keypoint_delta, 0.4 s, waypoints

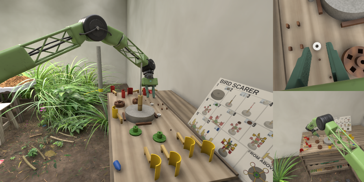R 109 345 895, 9 81 -58, -97 -6 -23, 33. Base. Camera 413, 1 32 95, 100 -3 0

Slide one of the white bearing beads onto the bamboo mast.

R504548484511491495511498497 B500500500
